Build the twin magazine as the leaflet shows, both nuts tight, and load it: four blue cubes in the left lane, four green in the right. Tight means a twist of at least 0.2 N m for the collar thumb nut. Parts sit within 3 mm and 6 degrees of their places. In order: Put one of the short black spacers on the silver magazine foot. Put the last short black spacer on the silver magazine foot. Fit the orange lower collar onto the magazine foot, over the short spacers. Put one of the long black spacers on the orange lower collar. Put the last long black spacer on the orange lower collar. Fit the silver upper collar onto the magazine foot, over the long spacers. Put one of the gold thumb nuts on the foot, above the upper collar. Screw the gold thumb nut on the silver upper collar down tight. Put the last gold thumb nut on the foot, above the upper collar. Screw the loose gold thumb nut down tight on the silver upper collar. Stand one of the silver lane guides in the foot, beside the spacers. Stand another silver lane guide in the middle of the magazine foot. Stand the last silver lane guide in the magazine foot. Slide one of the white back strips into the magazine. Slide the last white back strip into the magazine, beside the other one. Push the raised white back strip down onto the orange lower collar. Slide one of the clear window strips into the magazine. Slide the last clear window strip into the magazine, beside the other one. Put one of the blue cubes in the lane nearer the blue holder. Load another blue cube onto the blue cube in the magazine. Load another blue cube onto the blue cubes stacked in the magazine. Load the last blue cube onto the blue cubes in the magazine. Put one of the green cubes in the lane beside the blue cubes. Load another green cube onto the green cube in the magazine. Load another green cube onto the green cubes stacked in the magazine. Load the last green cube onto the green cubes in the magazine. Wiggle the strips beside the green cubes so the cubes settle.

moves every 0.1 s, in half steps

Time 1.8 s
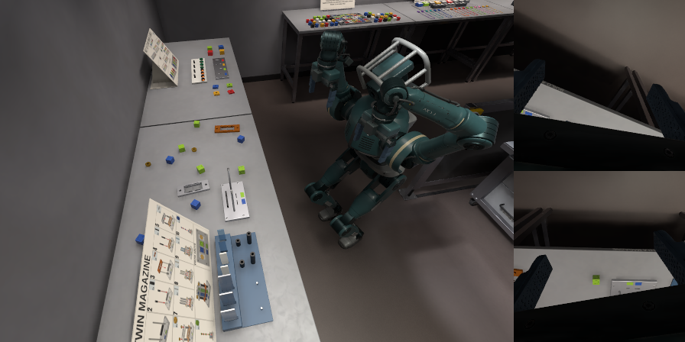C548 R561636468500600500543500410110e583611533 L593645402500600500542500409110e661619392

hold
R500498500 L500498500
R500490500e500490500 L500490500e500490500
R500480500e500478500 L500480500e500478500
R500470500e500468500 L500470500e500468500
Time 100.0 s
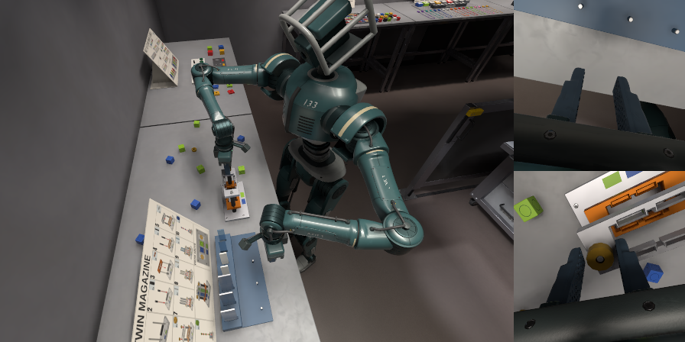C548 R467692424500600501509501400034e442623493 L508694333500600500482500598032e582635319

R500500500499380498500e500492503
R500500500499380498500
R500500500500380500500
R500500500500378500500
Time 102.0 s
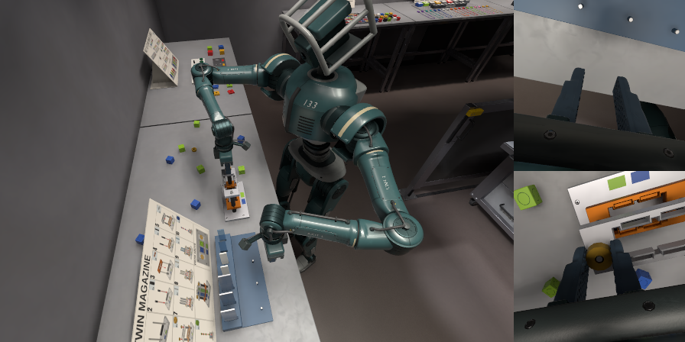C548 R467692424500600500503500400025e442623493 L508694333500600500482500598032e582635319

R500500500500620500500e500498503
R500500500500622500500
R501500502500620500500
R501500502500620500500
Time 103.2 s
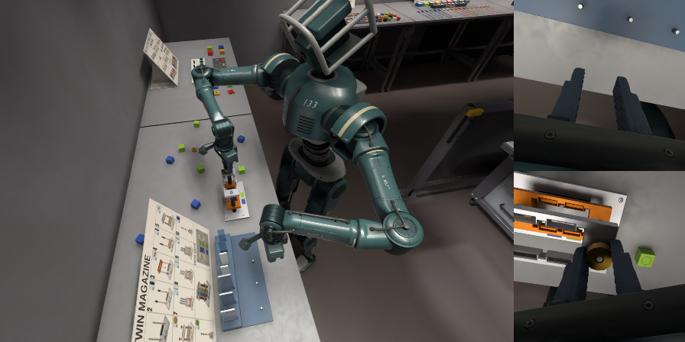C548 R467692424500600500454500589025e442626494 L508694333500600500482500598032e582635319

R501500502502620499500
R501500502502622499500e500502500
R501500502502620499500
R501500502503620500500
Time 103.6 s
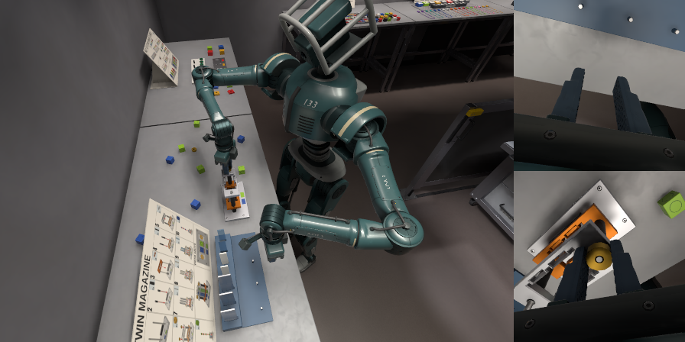C548 R467692424500600500540500591025e442627494 L508694333500600500482500598032e582635319

R501500502503612500500
R503500500502570499500
R503500500500526500500
hold
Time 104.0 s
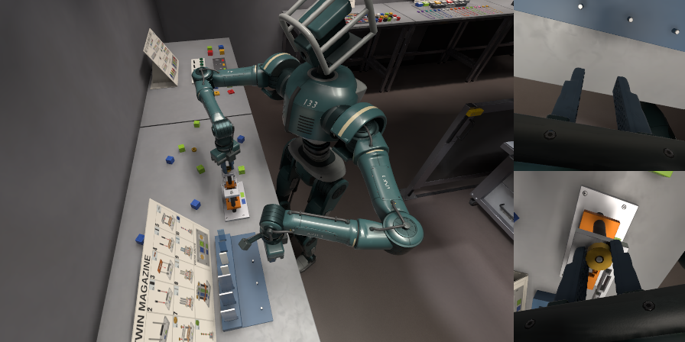C548 R467692424500600500575500566025e442628494 L508694333500600500482500598032e582635319

hold
R503500500500472500510
R503500500500442500500e498490501
R500500500500412500500
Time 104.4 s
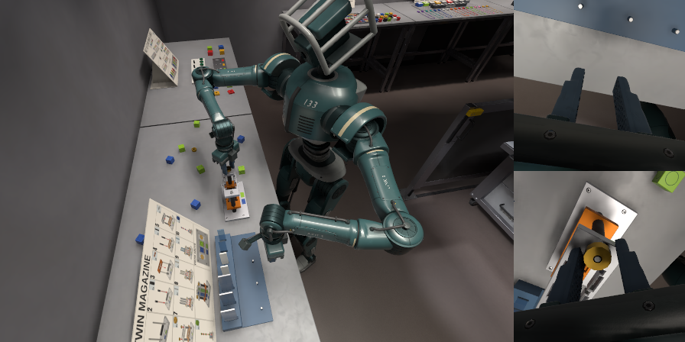C548 R467692424500600500553500585035e442627494 L508694333500600500482500598032e582635319

R499498498500390500500
R500500500499382498500 L500500500
R500500500499380498500
R500500500500380500500e499488498
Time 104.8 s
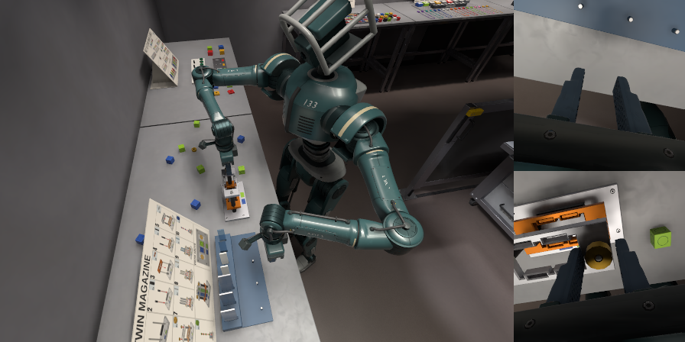C548 R467692424501600500468500595035e442627494 L508694333500600500482500598032e582635319

R499500498500380500500
R500500500500380500500
R500500500500380500500
R500500500497380500500
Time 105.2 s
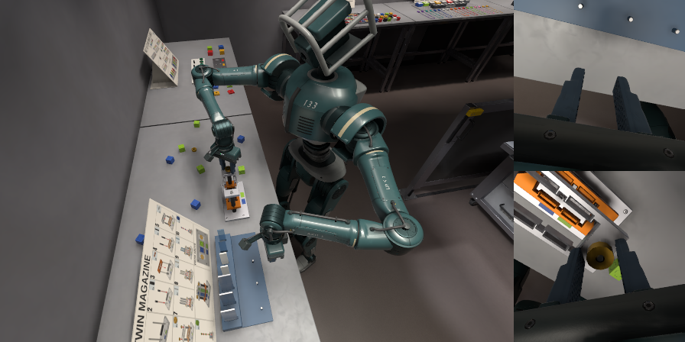C548 R467692424500600501406500535035e442625493 L508694333500600500482500598032e582636319

R500500500499380498500e498492504
R498500501500380500500
R500500500500380500500
R500500500500380500500
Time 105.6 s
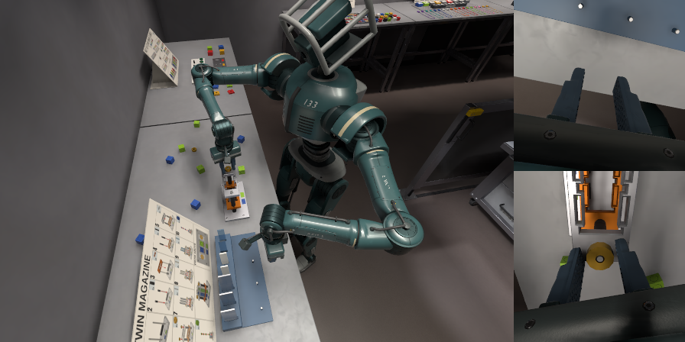C548 R467692424500600501414501449035e442624493 L508694333500600500482500598032e582635319

R500500500499380498500
R500500500499380498500e500492503
R500500500499380498500
R500498500500380500500
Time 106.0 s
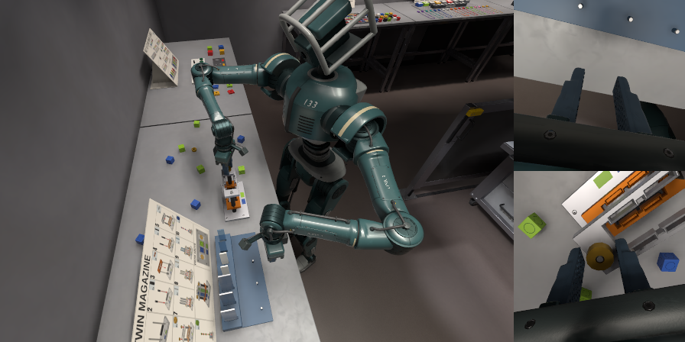C548 R467692424501600501486501401035e442623493 L508694333500600500482500598032e582635319

R500500500500378500500
R500500500500378500500
R500500500499380498500e500490500
R500500500499380498500
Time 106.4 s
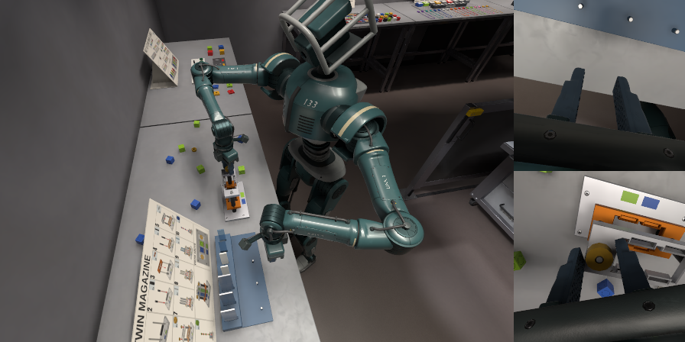C548 R467692424501600501569500427035e442622493 L508694333500600500482500598032e582635319

R500500500498380501500
R500500500498380501500
R500500500500388500500
R500500500500430500500
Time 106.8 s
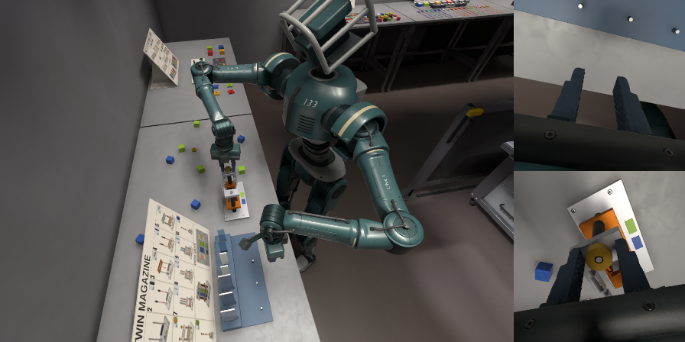C548 R467692424500600500600500502035e442622493 L508694333500600500482500598032e582635319

R500500500500474500500
hold
hold
R500500500500528500482
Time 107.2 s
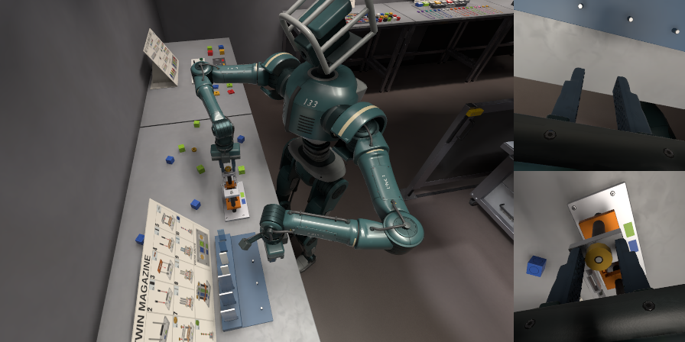C548 R467692424500600500600500504035e442622493 L508694333500600500482500598032e582635319

R500500500500558500500
R500500500500588500500e500496500
R500500500500608500500
R500500500502618499500
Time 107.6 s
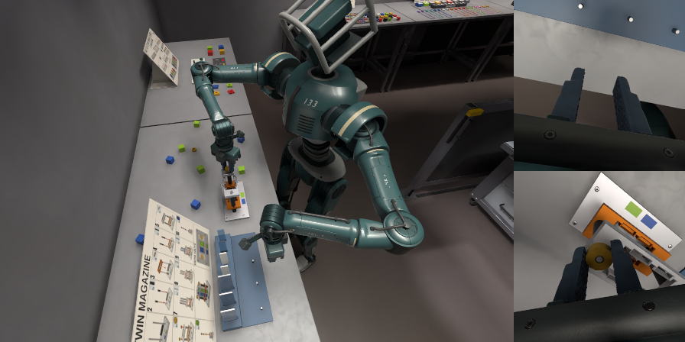C548 R467692424500600500580500440025e442622493 L508694333500600500482500598032e582635319

R500500500502620499500
R500500500500620500500
R500500500501620502500e502500499
R500500500501620502500
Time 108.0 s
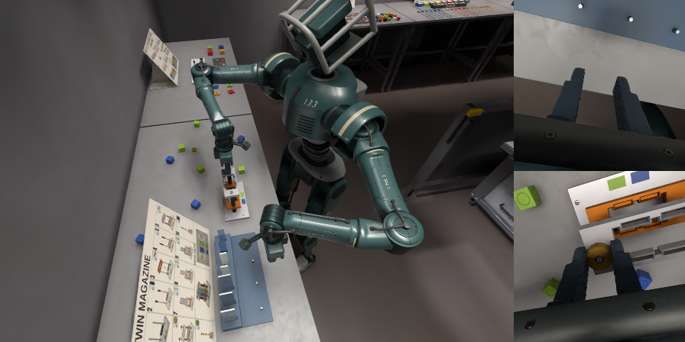C548 R467692424500600500503500400025e442623493 L508694333500600500482500598032e582635319

R500500500500620500500
R500500500500620500500e501502502
R500500500500620500500
R501500502500620500500
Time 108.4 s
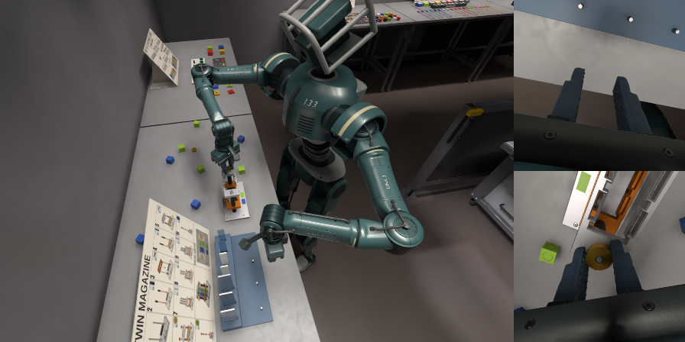C548 R467692424500600500423500436025e442624493 L508694333500600500482500598032e582635319

R501500502502622499500e498504501
R501500502502620499500
R501500502501618502500
R501500502501620502500e500502497
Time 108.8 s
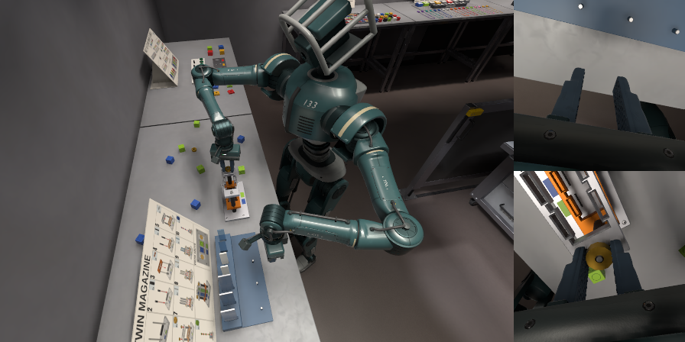C548 R467692424500600500402500519025e442625494 L508694333500600500482500598032e582635319

R501500502500622500500
R500500500500622500500
R500500500502620499500e500504500
R500500500502620499500
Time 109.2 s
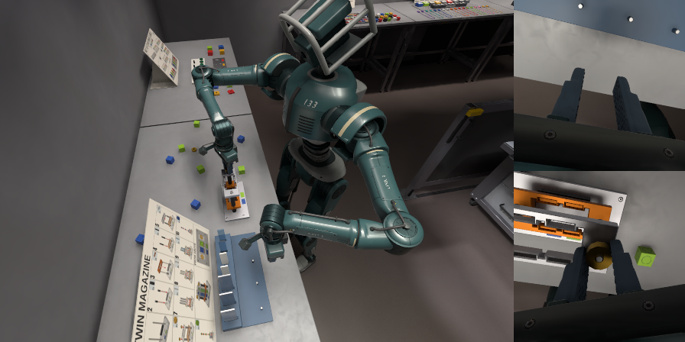C548 R467692424500600500454500589025e442626494 L508694333500600500482500598032e582635319

R500500500500620500500
R500500500501620502500e500502497
R500500500501620502500
R500500500500620500500
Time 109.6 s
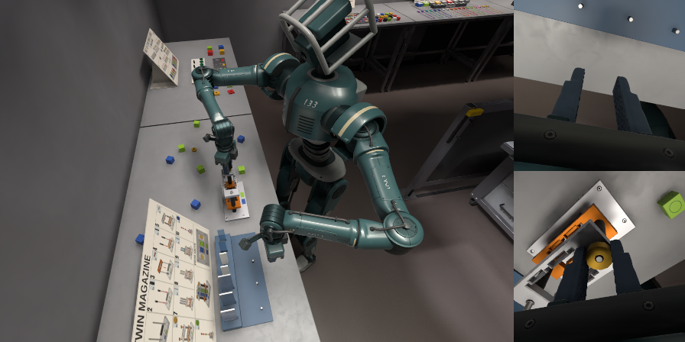C548 R467692424500600500540500592025e442627494 L508694333500600500482500598032e582635319

R501500502502614499500
R501500502502572499500
R501500502502526499500
hold
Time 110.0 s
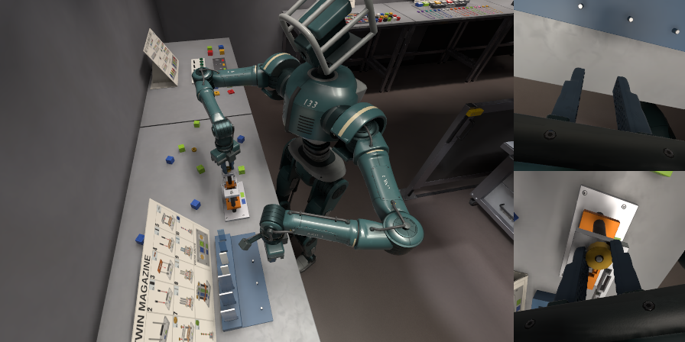C548 R467692424500600500575500566025e442628494 L508694333500600500482500598032e582635319

hold
R501500502500474500510e500494497
R501500502500442500500
R500500500500412500500
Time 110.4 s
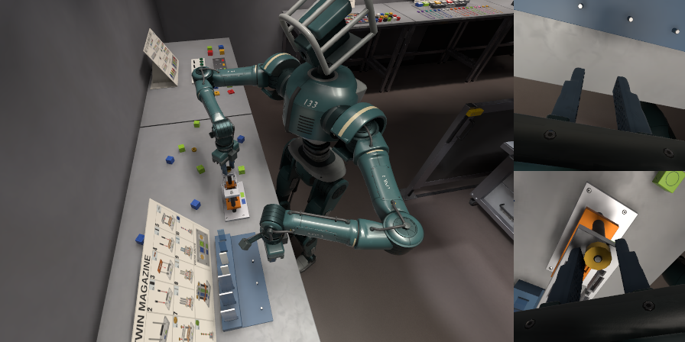C548 R467692425500600500553500585035e442628494 L508694333500600500482500598032e582635319

R499500498500392500500
R500500500500382500500e501490494
R500500500500378500500
R500500500499378498500
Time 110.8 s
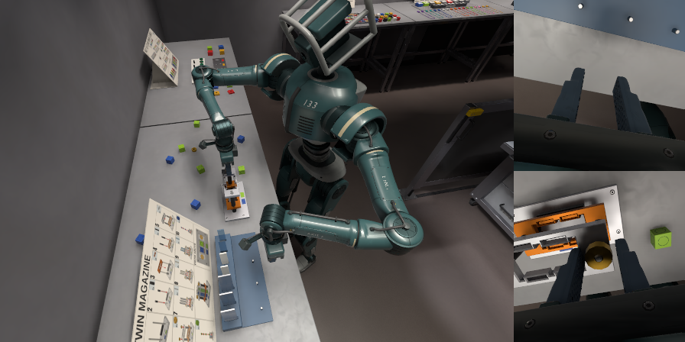C548 R467692424500600500469500595035e442626494 L508694333500600500482500598032e582635319

R500500500499378498500
R500500500500380500500
R500500497500380500500e499488496
R500500497500380500500
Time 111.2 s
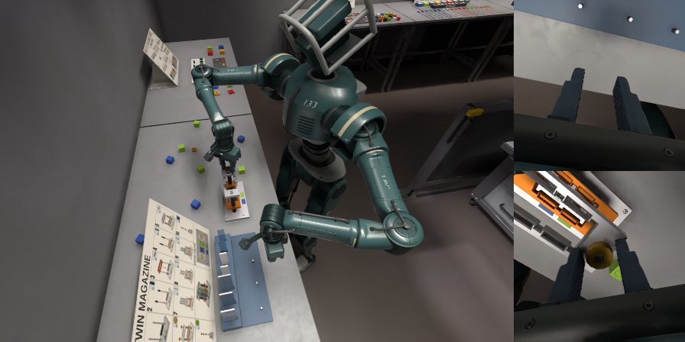C548 R467692424500600501406500535035e442625493 L508694333500600500482500598032e582635319

R500500500500380500500
R500502503499380498500
R500500500499378498500
R500500500499380498500e502490499
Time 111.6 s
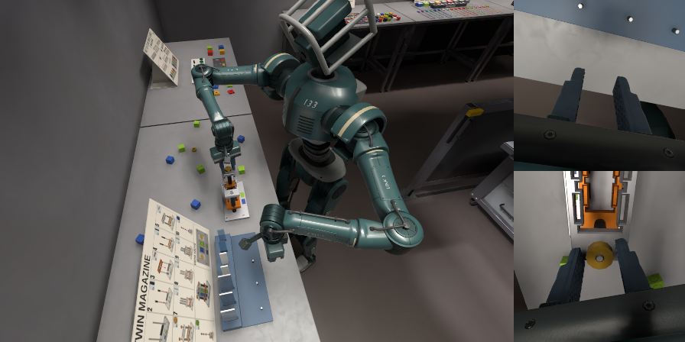C548 R467692424500600501414501449035e442625493 L508694333500600500482500598032e582635319

R502500499500380500500
R502500499500378500500
R500502500500380500500
R498500501499380498500
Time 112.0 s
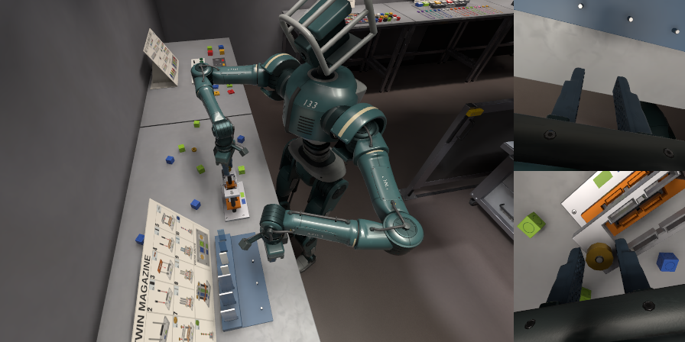C548 R467692424500600501486501401035e442623493 L508694333500600500482500598032e582635319

R500500500499380498500
R500500500500380500500e500492497
R500500500500380500500
R500500500500380500500
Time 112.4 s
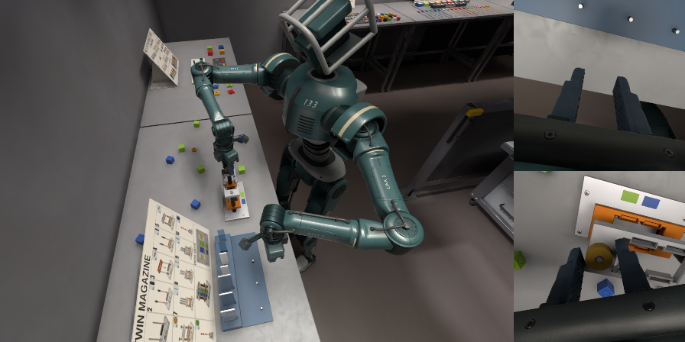C548 R467692424500600501569500427035e442622493 L508694333500600500482500598032e582635319

R500502500500380500500
R500500500500380500500
R500500500499388498500
R500500500499428498500
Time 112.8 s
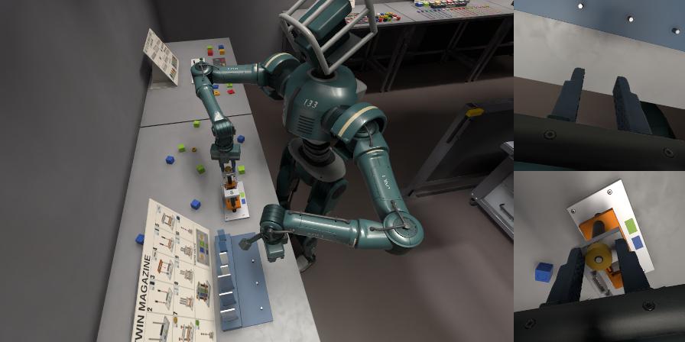C548 R467692424500600500600500502035e442622493 L508694333500600500482500598032e582635319

R500500500500474500500e500492500
hold
hold
R500500500500528500482
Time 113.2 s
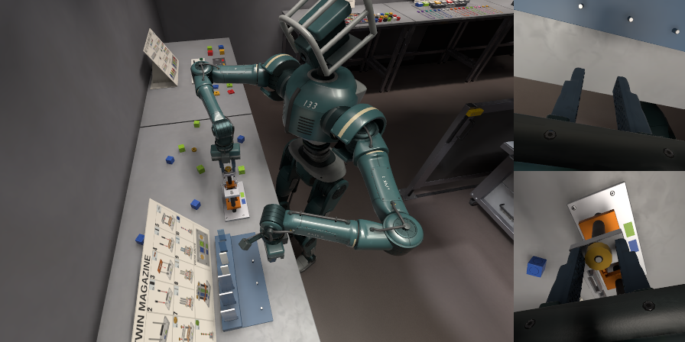C548 R467692424500600500600500504033e442621493 L508694333500600500482500598032e582636319

R500502500500558500500
R500502500500586500500
R500500500500606500500
R500500500500614500500
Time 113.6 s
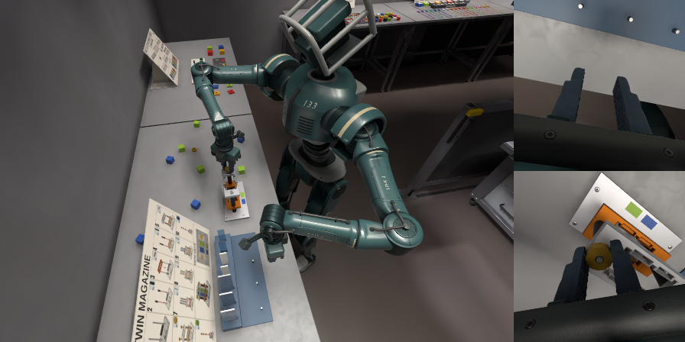C548 R467692424500600500580500440025e442623493 L508694333500600500482500598032e582636319

R500500500500616500500e500498500
R500500500500618500500
R500502500502618499490
R500502500502618499500
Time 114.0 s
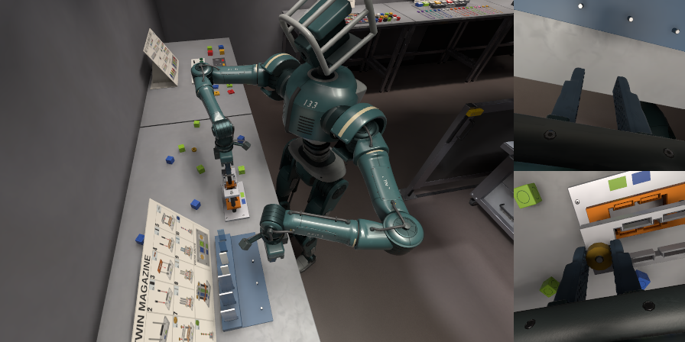C548 R467692424500600500506500400025e442623493 L508694333500600500482500598032e582635319

R500502500500618500500
R500502500500618500500e500500503
R500502500502618499500
R501502502502620499500
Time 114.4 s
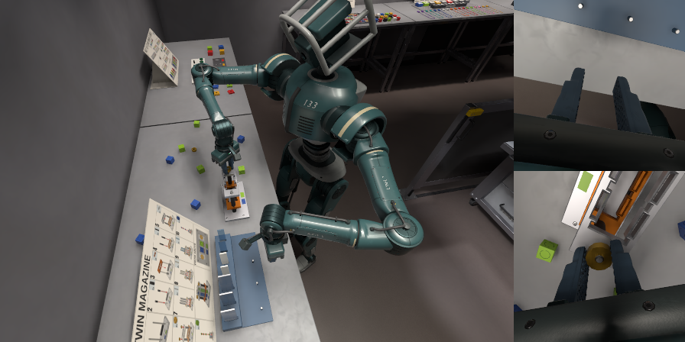C548 R467692424500600500428500431025e442624493 L508694333500600500482500598032e582635319

R501502502502614499500
R501502502502586499500
R501502502502556499500
R501502502502544499500e499496498
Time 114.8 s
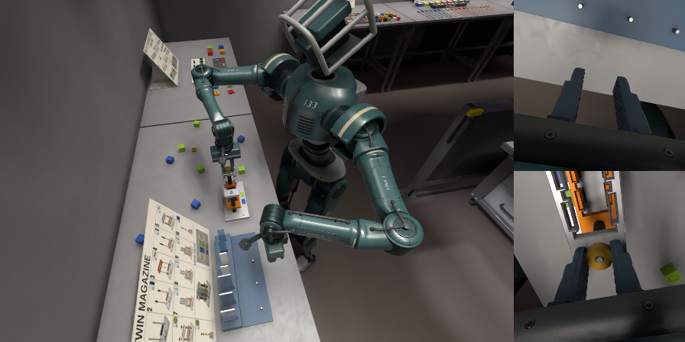C548 R467692424500600500402500482025e442625493 L508694333500600500482500598032e582635319

R501502502502540499500
R501502502500538500500
R501502502500544500500
R501502502502572499500
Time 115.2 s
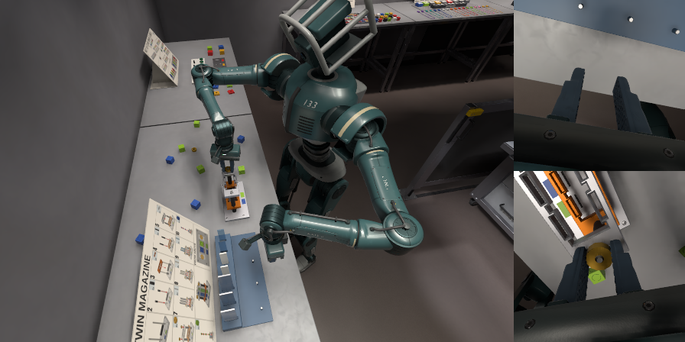C548 R467692424500600500401500515025e442625493 L508694333500600500482500598032e582635319

R501502502502602499500
R501502502502614499500e500504500
R501502502502616499500
R501502502502616499500
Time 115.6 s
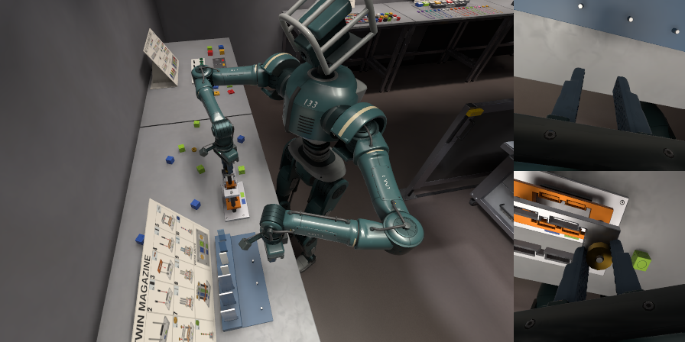C548 R466692424500600500445500584025e442626494 L508694333500600500482500598032e582635319

R501502502502614499500
R503502500502598499500e500502497
R503502500502578499500
R503502500502570499500
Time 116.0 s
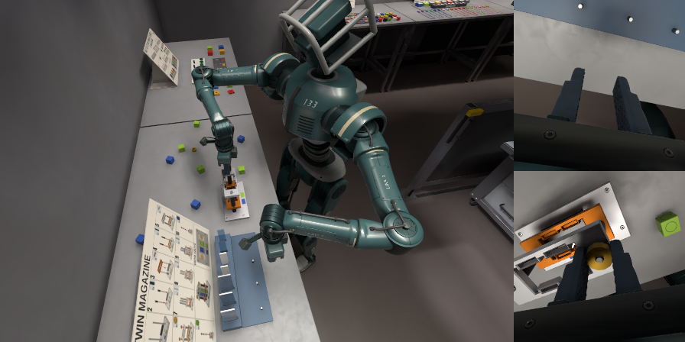C548 R466692424500600500510500600025e442627494 L508694333500600500482500598032e582635319

R503502500502566499500
R500500500500492500500
hold
hold
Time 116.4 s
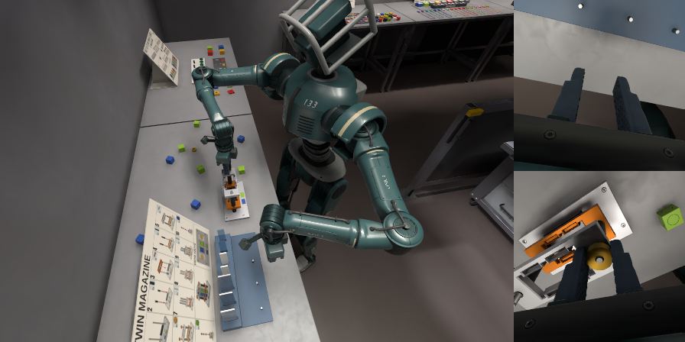C548 R466692424500600500513500599025e442627494 L508694333500600500482500598032e582635319

hold
hold
R502500499500502500500
R502500499500506500500
hold
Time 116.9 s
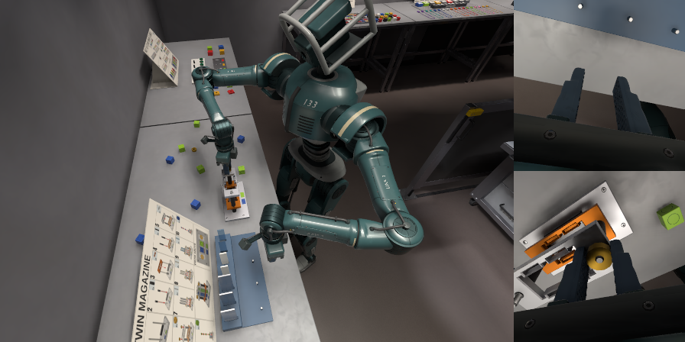C548 R466692424500600500515500599025e442627494 L508694333500600500482500598032e582635319

hold
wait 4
R500500500500506500500
R500500500500512500500
hold
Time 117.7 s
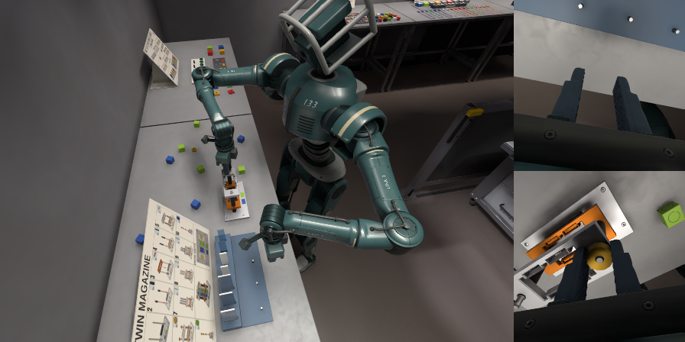C548 R466692424500600500519500598025e442627494 L508694333500600500482500598032e582635319

hold
hold
R502500499500526500500
R500500500500548500500
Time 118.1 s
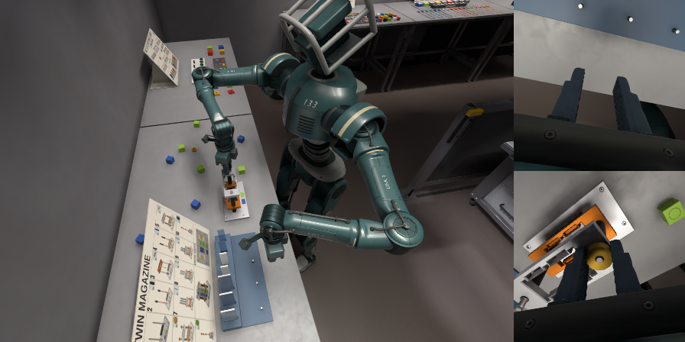C548 R466692424500600500526500597025e442628494 L508694333500600500482500598032e582635319

R500500500500560500500
R500500500500482500490
hold
hold
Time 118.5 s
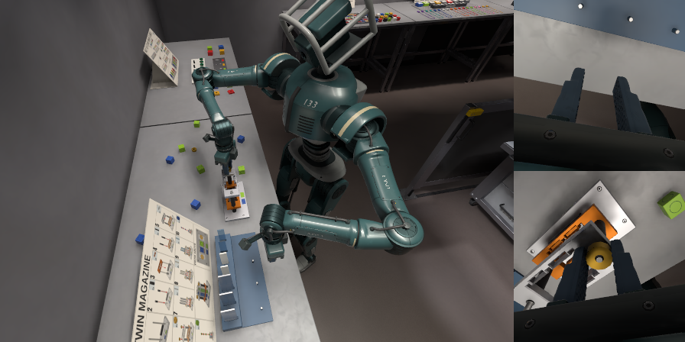C548 R467692424500600500528500596025e442628494 L508694333500600500482500598032e582635319

hold
hold
R500500500500504500500
R500500500500508500500
hold
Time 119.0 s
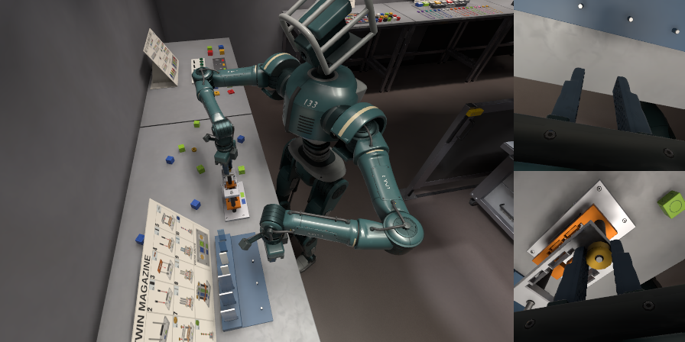C548 R467692424500600500531500595025e442628494 L508694333500600500482500598032e582635319

hold
hold
R500500500500502500523
hold
hold
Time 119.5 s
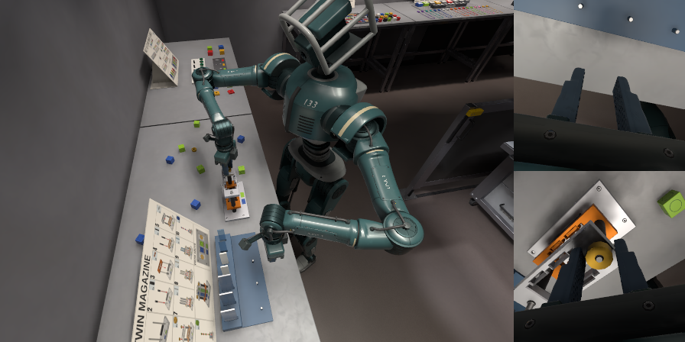C548 R467692424500600500531500595037e442628494 L508694333500600500482500598032e582635319

hold
hold
hold
R498488501
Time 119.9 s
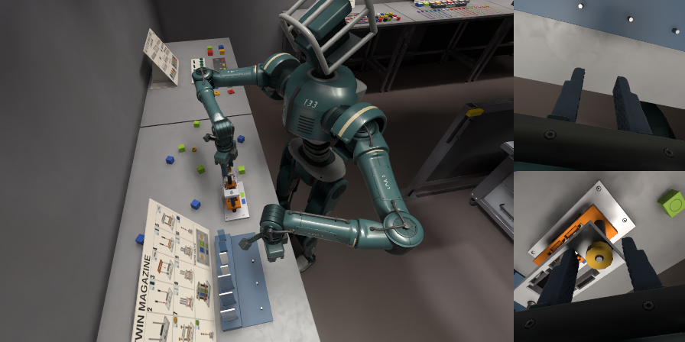C548 R467692424500600500532500595048e442628494 L508694333500600500482500598032e582635319

R497470500
R474464500499488498500
R434476502499466496500
R403496505499450493500
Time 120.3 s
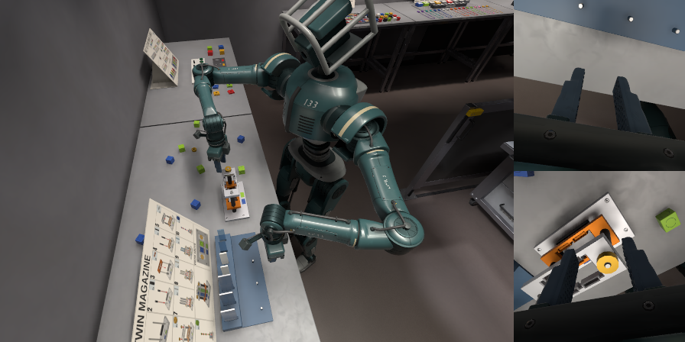C548 R457686425502600500515500599048e442626497 L508694333500600500482500598032e582635319

R389514506501442492500
R385524509501438492500
R386530513501434492500
R387532523502430490500
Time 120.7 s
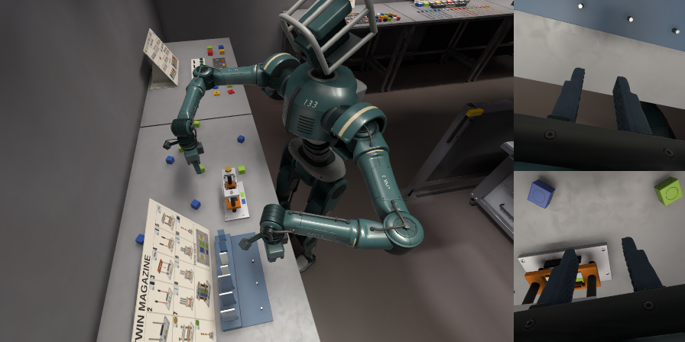C548 R433691427509600503469500595048e442628499 L508694333500600500482500598032e582635319

R396534537505426491500
R408534552506424492500
R421534565508422494500
R438534582508422494500
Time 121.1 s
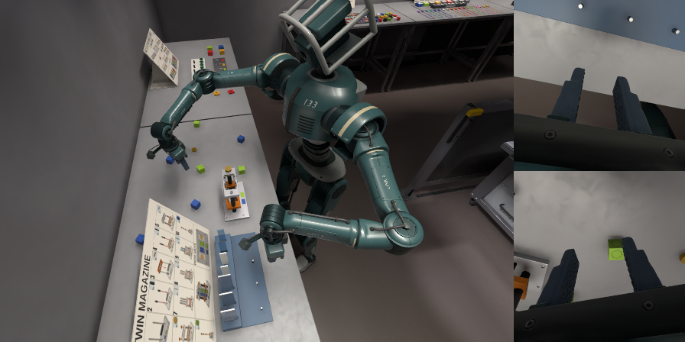C548 R414699439512598514423500564048e443631496 L508694333500600500482500598032e582635319

R454534595509422495500
R471534607510422497500e503496554
R488532614512426498500
R501528618512430498500
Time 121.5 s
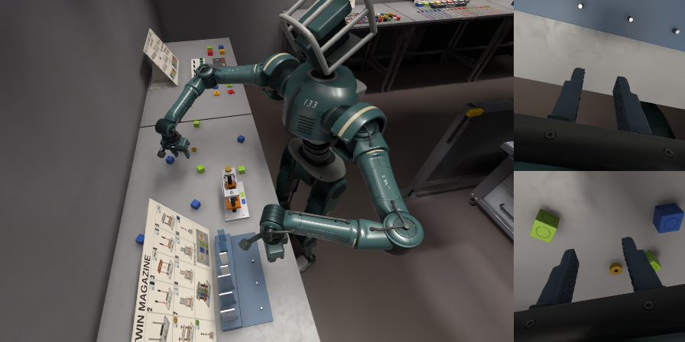C548 R409706463503597526401499513048e444631507 L508694333500600500482500598032e582635319

R513526619510434500500
R517528618510438500500
R518528613508442501500
R515528591508452501500
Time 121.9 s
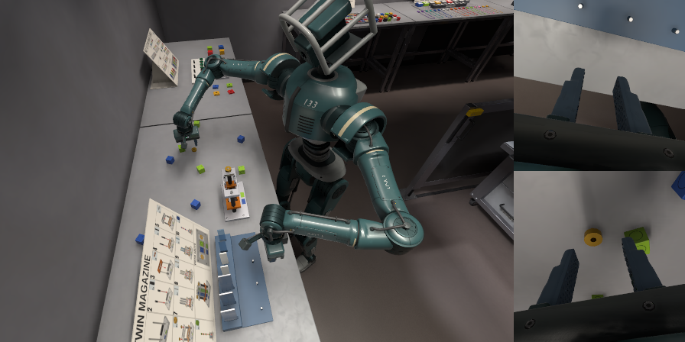C548 R413712488489595531405499468048e450630528 L508694333500600500482500598032e582635319

R511528561506468501500
R505522532503482500500
R503510513
hold
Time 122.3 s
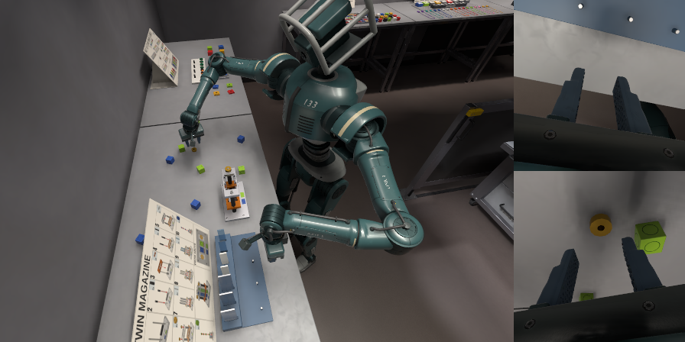C548 R414715494485594531410500457048e454630535 L508694333500600500482500598032e582635319

R500500500
hold
R497506500500502500500
R496518498500504500500
R496530498500506500500
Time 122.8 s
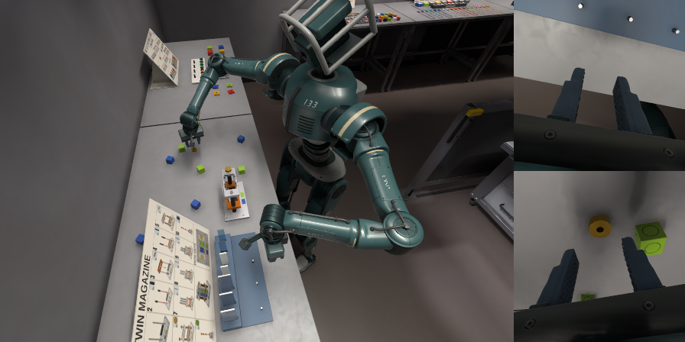C548 R413717494486594531409500459048e454631534 L508694333500600500482500598032e582635319

R496538498
R497540500500502500500
R499534498
R500522497
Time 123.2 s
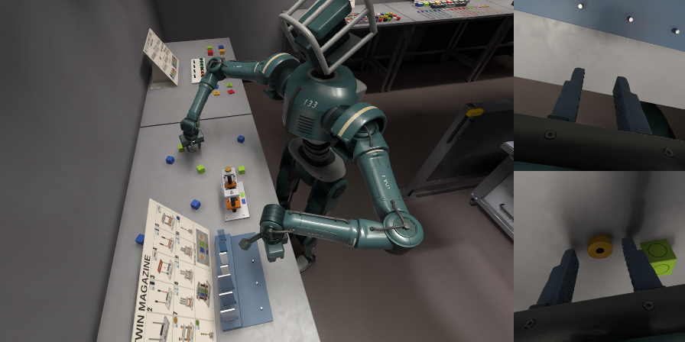C548 R413725493487594532408500461048e452634531 L508694333500600500482500598032e582635319

R500508500
R500502500
hold
hold
R500500500500500500469
